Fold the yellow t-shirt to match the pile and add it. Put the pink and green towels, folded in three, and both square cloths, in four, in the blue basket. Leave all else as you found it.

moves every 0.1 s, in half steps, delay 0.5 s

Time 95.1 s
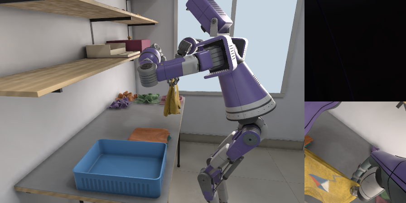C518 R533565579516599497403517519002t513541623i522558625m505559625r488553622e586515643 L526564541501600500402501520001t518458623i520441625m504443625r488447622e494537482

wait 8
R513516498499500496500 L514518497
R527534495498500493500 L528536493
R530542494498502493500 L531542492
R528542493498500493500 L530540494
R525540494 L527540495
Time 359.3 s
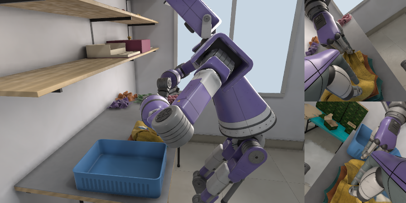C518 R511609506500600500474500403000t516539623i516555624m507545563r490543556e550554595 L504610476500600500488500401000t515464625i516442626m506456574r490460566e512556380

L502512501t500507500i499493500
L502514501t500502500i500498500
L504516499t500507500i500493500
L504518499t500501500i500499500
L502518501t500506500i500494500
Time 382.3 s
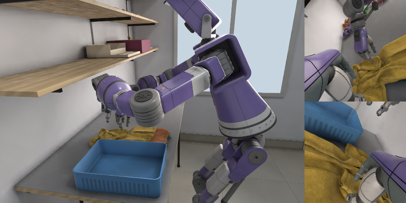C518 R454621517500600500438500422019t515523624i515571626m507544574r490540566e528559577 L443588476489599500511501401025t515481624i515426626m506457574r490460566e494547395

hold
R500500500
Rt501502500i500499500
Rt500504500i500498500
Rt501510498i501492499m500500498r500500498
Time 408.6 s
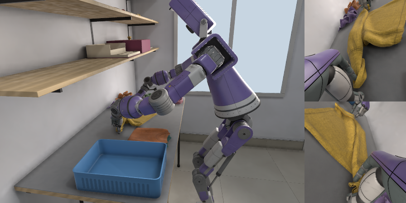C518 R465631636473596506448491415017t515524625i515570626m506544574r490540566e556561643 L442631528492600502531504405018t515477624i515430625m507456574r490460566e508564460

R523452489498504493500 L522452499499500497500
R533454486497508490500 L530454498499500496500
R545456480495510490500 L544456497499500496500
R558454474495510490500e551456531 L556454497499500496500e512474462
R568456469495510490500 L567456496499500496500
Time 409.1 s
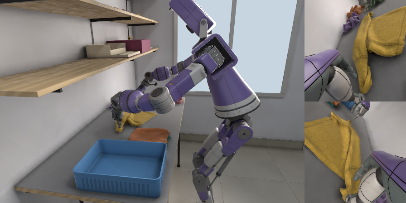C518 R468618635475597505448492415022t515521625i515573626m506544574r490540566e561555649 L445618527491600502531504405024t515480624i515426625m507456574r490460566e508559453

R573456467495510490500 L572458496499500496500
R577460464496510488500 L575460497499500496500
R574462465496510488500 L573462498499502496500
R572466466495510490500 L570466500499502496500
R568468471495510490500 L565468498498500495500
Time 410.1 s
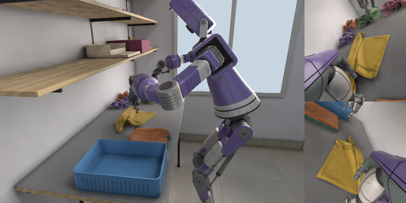C518 R500596621493600503433497426025t515519625i515575626m506544574r490540566e588533660 L475596526497600500531501405024t515480624i515426625m507456574r490460566e516549436

hold
R495516490500496500500i500499500 L493516514501512498500
R491532478500492500500t500501500 L485530531501522498500
R487542470500492500500 L480542544500528500500
R487546466500492500500 L476548549500528500500
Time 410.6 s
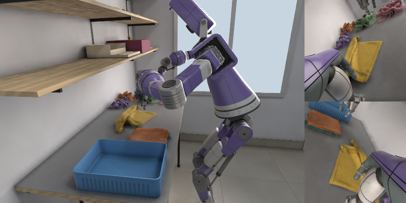C518 R508592617500600500429500429025t515519625i515575626m506544574r490540566e591529660 L483592526500600500531500405024t515480624i515426625m507456574r490460566e517548434

R488550464500490500500 L477550551500528500500
R488552462500490500500t500501500i500499500 L477550551500528500500t500499500i500501500
R488554464500490500500 L478552549502528501500e473520563
R487554466500490500500 L479552546502528501500
R489552473500490500500e471532487 L483548536501528503500
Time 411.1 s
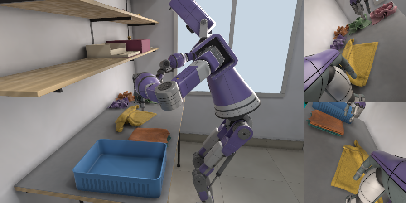C518 R506599612500600500433500426024t515520625i515574626m506544574r490540566e586536659 L480599533501600500515500401024t515480624i515426625m507456574r490460566e511553443

R491548478500492500500e474526489 L488544528499526502500
R493546483 L493542519499516502500i500499500
R494544487500498500500 L495536513
R495546490 L499536508500500500500
R496542494 L497532508
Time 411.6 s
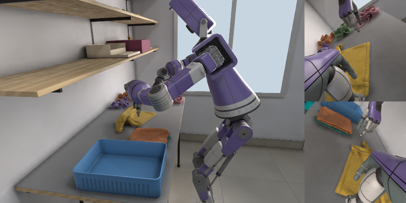C518 R503613603500600500440500420023t515521625i515573626m506544574r490540566e578546656 L474612546501600500489500401023t515479624i515427625m507456574r490460566e505559460

R497536497 L498530506
R497530497 L501528504
R499522497 L500524500
R501516498 L500520500
R500512500 L500516500
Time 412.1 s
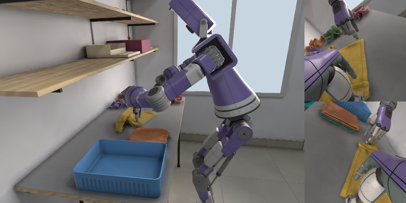C518 R501625599501600500443500418023t515521625i515573626m506544574r490540566e573553653 L472623550501600500480500402023t515479624i515426625m507456574r490460566e504564467

R499508502 L500512500
R500506500i500499500 L500508500
hold
Ri499499499
R501504503t500503500i499497500 Lt500498500i500502500
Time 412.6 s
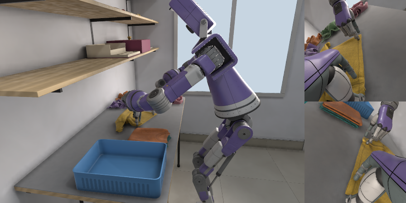C518 R501632598500600500443500418023t515521625i515573626m506544574r490540566e573556651 L472629550501600500480500402023t515479624i515426625m507456574r490460566e505566469

Rt500505499i500495499 Li500503500
Rt500502500i500498500 Lt500492499i500508499m500500498r500500498
Rt500505499i500495499 Lt500500501i500501500m499500500r500501500
Rt500510498i501489498m500500497r500500498 Lt500494499i500506499m500500499r500500499
Rt501515496i502484496r500500497 Lt501489498i501511498m500500497r500500497
Rt501513497i502485497m500500497 Lt501486497i501514497
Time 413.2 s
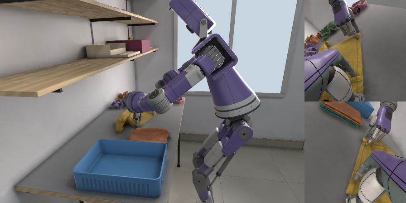C518 R500632598500600499443500418021t515522625i515572626m506544574r490540566e572557651 L472631550501600500480500402022t515479624i515427625m507456574r490460566e506567469

Rt501509497i501490497m500500497r500500497 Lt501487497i502513497m500500497r500500497
Rt501506499i501494499m500500497r500500497 Lt500491498i501509498m500500497r500500497
Rt501506499i501494498m500500497 Lm500500497
Rt500507499i501493498m500500497r500500497 Lt500493498i500506498m500500497r500500497
Rt500508498i501492498m500500497 Lt501492498i501508498m500500497r500499497
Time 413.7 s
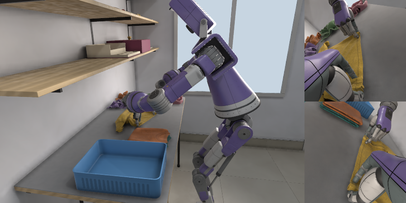C518 R500633599500600500443500418001t516535622i517559623m506544571r490540564e573557651 L472631550501600500480500402006t516469623i516438624m506456571r490460563e506567469

Ri501491497m500500497r500501497 Lm500500497
Rt500509497i501490497m500500497 Lt501490497i502510497m500500497r500499498
Rt501510497 Lt501489496i502511496m500499498r500499499
Rm500501498r500501499 Lt501488496r500499499
R500502500t501511496i502489496 Lm500499499r500499499
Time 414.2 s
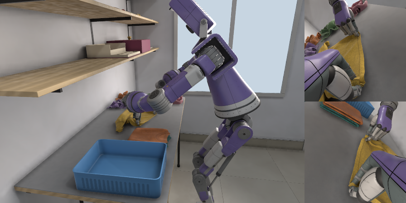C518 R500633599500600500443500418000t516540622i517556623m506544567r490540559e572557651 L472631550500600500480500402000t516461622i516445623m507456567r490460559e506567469

Rr500501499
Rr500501499 L500502500
Rt501512496 Li502512496
R500500500 L501498498
R503488503 L503486491t501488496i502512495
R507472505i502488496 L507474481t501486496i502512495
R507464505 L511468476
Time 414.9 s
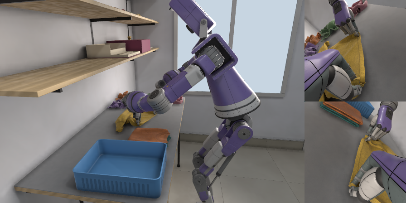C518 R500633598500600500443500418000t516539622i517555624m507545563r490542556e572557651 L472631550500600500480500402000t516461623i517445624m507455563r490457556e506567469

R507464505 L511468474
R507464505t501513495i502487495 L511468476i501514495
R507464505 L511466476t500486495
R507464505 L511466474
R507468505t501514495 L511470476i503515494
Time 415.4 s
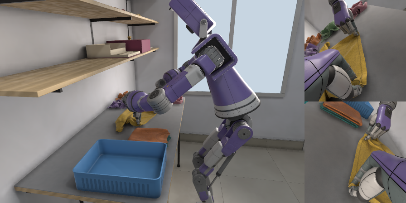C518 R501629599500600500443500418000t516539623i517555624m507545563r490543556e574554653 L473627548500600500480500402000t516461623i517445624m507455563r490457556e506565465

R505478504 L505482485e500484481
Lt502485494
L500500500
R500502500 L500500500t501485494
hold
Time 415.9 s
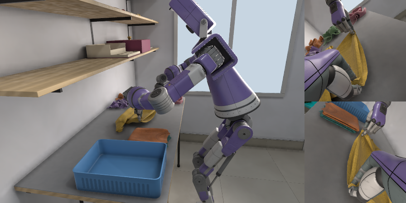C518 R503619600500600500443500418000t516539623i517554624m507545563r490543556e577549655 L476618541500600500480500402000t515461624i516445625m507455563r490457556e507561456

hold
hold
hold
R508488501500502500500 L513488498500496500500
R519474500 L527476495500490500500
R526464499500502500500 L537466492500488500500
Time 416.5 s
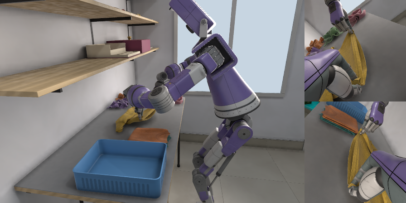C518 R504618601500600500443500418000t516539623i517555624m507545563r490543556e577548655 L477617540501600500480500402000t516461624i518445625m507455563r490457556e507560455

R529462497500502500500 L539464491500488500500
R530462500500502500500 L544464490500488500500
R530466498500502500500 L546468491500490500500
R531472496500502500500 L546474491500490500500
R531480496500502500500 L544482490500490500500
R530492498 L544494490500490500500
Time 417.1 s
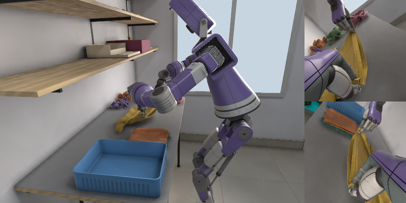C518 R509611600500600500441500419000t516539623i517555624m507545563r490543556e582543658 L483610539500600500488500401000t516461624i518445625m507455563r490457556e510558449

R529502497 L543502492500492500500
R531508496 L548508492501494498500
R534512495 L548512492501494498500
R534516495 L548514490500494500500
R532516494 L546516489498494499500
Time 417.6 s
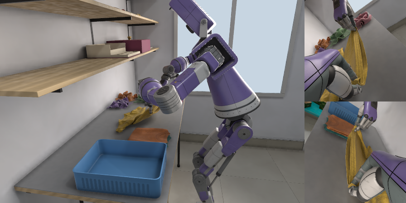C518 R517605600500600500440500420000t516539623i517555624m507545563r490543556e589536659 L495605536499600500498500400000t516461624i518445625m507455563r490457556e514556441

R529516496 L544516490498494499500
R527514495 L539516493500494500500
R525512496 L532514492500494500500
R518510496 L525510494500494500500
R510506497 L516506497
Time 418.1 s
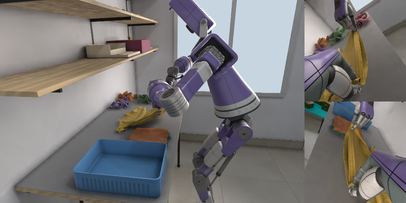C518 R525608599500600500440500420000t516539623i517555624m507545563r490543556e593532660 L508608534500600500504500400000t516461624i518445625m507455563r490457556e520558437

hold
L500500500
hold
hold
hold
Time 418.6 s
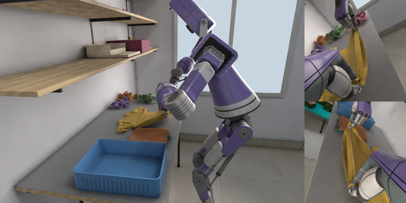C518 R531611597500600500440500420000t516539623i517555624m507545563r490543556e595530660 L516611532500600500509500400000t516461624i518445625m507455563r490457556e525560434

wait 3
R513508498 L514508497500504500500e501496496
R527518497500498500500 L528518493500506500500
R536524494 L539524491500508500500
R536526494500498500500 L542528490500510500500
R536530494500496500500 L537530492500510500500
R530532494 L532532494500508500500
R523534495 L525534494
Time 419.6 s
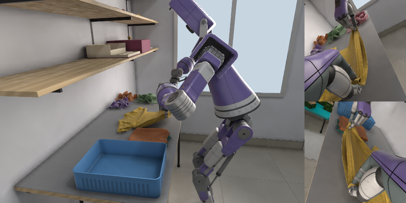C518 R533612597500600500440500420000t516539623i517555624m507545563r490543556e596530660 L518612532500600500507500400000t516461624i518445625m507455563r490457556e525559434

R518536498 L518536496500502500500
R516540497 L514540497
R512540496 L514540497
R510536497 L510536497
R507528498500498500500 L507528498
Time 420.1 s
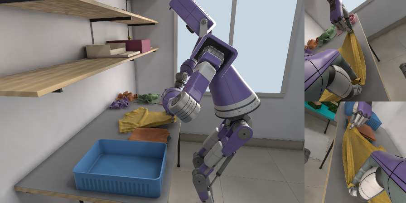C518 R541620595500600500442500418000t516539623i517555624m507545563r490543556e597531659 L527620530500600500499500400000t516461624i518445625m507455563r490457556e530562432

R504516499t500509497i501491497m500500502r500500502 L505516498t500490497i500511496m500501503r500500502
R502506501t500501500i500499500m500499504r500498506 Lt500498499i499502499m500502507r500502506
Rt499495501i499504501m500499509r500499507 Lt500504500i499496500m500502508r500501507
Rt500494501i499505501m500499506 Lt500505501i499495501m499500508
Ri499505501r500499505 Lt500505501i499495501r500501505
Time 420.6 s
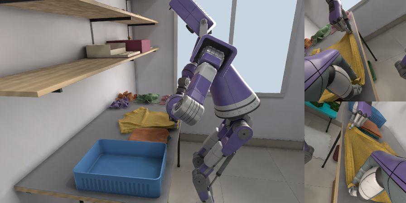C518 R545630595500600500442500418000t516539623i517555624m507545563r490543556e596537659 L531629529500600500499500400000t516461624i518445625m507455563r490457556e533565433

Rt500496500i499503500m500500502 Lt500505500i499496500m500500502
Rt500494500i499506500 Lt500506500i499495500m500500502
Rm500500502 Lm500500501
Rm499500502 Li500497500
Ri500501500
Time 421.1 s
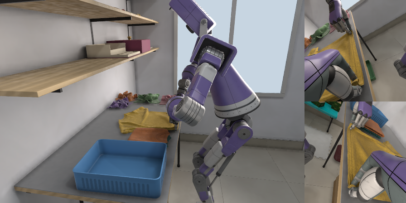C518 R545631595500600500443500418001t515535624i516559626m507544570r490541563e596537659 L531631529500600500499500400001t515465624i516441626m506457572r490459563e533566433

hold
Rt500498500i500502500m500500501 Lt500502500i500497500
Rt500495500i500506500 Lt500505500i500494500
Lt500505500
hold
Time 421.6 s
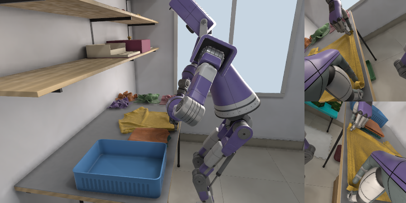C518 R545631595500600500443500418011t515529624i515565626m506544574r490540566e596537659 L531631529500600500499500400010t515471624i515436625m506456574r490460566e533566433

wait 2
R500498500t500498500i500501499 L499498502t500502500i499498500
R497484501 L497484501
R495468502t500497500i500502500 L495468502t500502500i499498500
R493456502 L492456504t500502500i500498500
R493450502t500497500i499503500 L492452504t500503500i500498500
R490448503 L490448505i500498500
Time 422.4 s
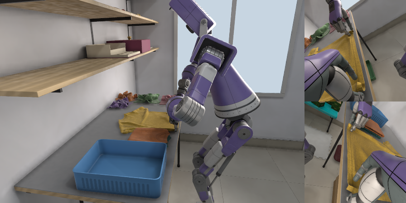C518 R545631595500600500443500418018t515524624i515570626m506544575r490540566e596537659 L531631529500600500499500400018t515476624i516430625m506456574r490460566e533566433

R490450505500502500500 L488450504
R482452508498508499500 L478452501498492499500
R471452517498512499500 L467452499498482499500
R458450529500516500500 L451450495500478500500
R448452539500516500500 L436450490500476500500e482464491
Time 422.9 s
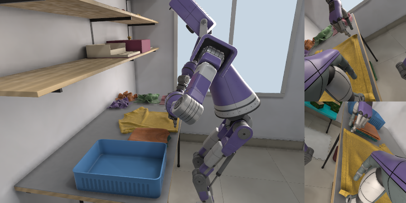C518 R543621595500600500443500418023t515520624i515573625m506544575r490540566e598529660 L530621530500600500499500400023t515480624i515427625m506456574r490460566e530562432

R439452546500516500500 L424450488500476500500
R433452550500516500500 L418452486500478500500
R436458549500516500500 L423458485500478500500
R439462546500516500500 L428462487500478500500
R448466539500516500500 L436468488500478500500
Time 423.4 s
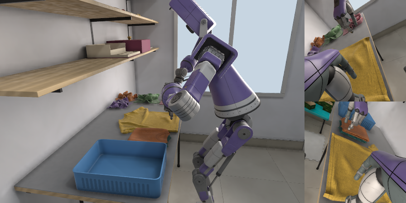C518 R536607600500600500435500424025t515519624i515574625m506544575r490540566e600522660 L521608529500600500511500401024t515481624i515426625m506457574r490460566e526556431

R461474531500516500500 L450474491500478500500
R479486518 L472484494
hold
R500500500502500501500
hold
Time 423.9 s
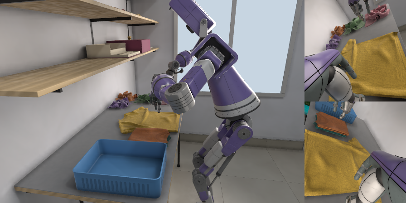C518 R519596612500600499425500434025t515519624i515574625m506544575r490540566e598522660 L500596526500600500532500405024t515481624i515426625m506457574r490460566e523549430

hold
R487506508500494500500t500501500i500501500 L514504520500508500500
R472510518500488500500i500499500 L529510542500518500500t500499500i500501500
R461514526500486500500t501505500i501496500m500500499 L539512557500524500500
R458516529500486500500t500501500i500499500m500500499 L544512562502524501500
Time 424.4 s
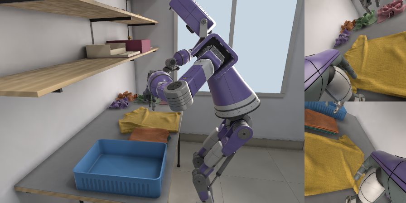C518 R515593616500600500421500438025t515519624i515574625m506544575r490540566e598523660 L495593525501600500539500408024t515481624i515426625m506457574r490460566e522548430

R456516529500486500500t500503500i500497500e462534499 L546512567502522501500
R454516528500486500500t500499500i500501500m500500501 L549514571500524500500i500501500
R454516528502486501500t500499500 L548516573500524500500t500499500e468534571
R454520528502486501500t500499500i500501500 L550516573500524500500t501500500
R458518523500486500500i500499500 L545516569500522500500t500499500
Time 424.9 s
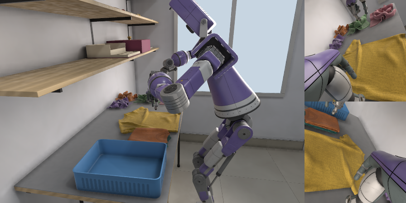C518 R509596620500600500426500432021t515522624i515573625m506544574r490540566e592530660 L502595534500600500527500404023t515480624i515426625m506457574r490460566e517555438

R462520516500486500500 L544518567502522501500
R464522512502488501500 L544520567502518501500
R466524511502490501500 L543522564500512500500
R467526509500492500500 L542526566500510500500
R469528508500492500500 L542530568500510500500
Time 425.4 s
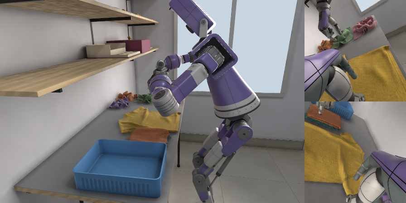C518 R497600627500600500436500423022t515522624i515573625m506544575r490540566e580540658 L514599553500600500505500400023t515479624i515427626m506457574r490460566e509565457

R469528508500490500500 L540532565500510500500
R469530508502490501500 L542532566502510501500
R472530507502492501500 L539532563502510501500
R476530506500492500500 L538532560502510501500
R479526505500490500500 L534528555500510500500
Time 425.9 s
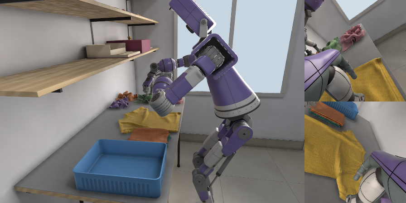C518 R488607630501600500444500417021t515522624i515572625m506544575r490540566e569547654 L526605570500600500492500400022t515479624i515427626m506457574r490460566e509573477

R480524503500490500500 L529526551500510500500e510504550
R482520504502492501500 L525522543500510500500
R486516503502492501500 L518516532502510501500
R490508503 L512508519
R498502499500498500500
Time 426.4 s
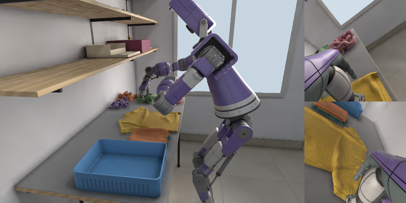C518 R480614632501600500452500412021t515522624i515572625m506544575r490540566e559553649 L536614587499600500482500402022t515479624i515427626m506457574r490460566e513578494

R500500500
hold
hold
R504514495 L503516499
R508528490 L507532498
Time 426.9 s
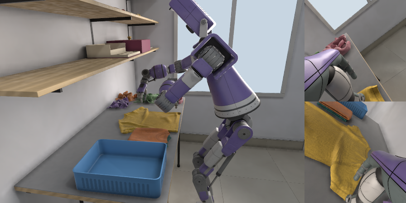C518 R477618633500600500458500409021t515522624i515572625m506544575r490540566e554554645 L541618596499600500475500403022t515479624i515427626m506457574r490460566e514578502

R511538487 L511540498499500497500
R511538487499500502500 L511542498
R510538489e505510498 L510540497
R507532492 L507536498
R503524497 L504524499
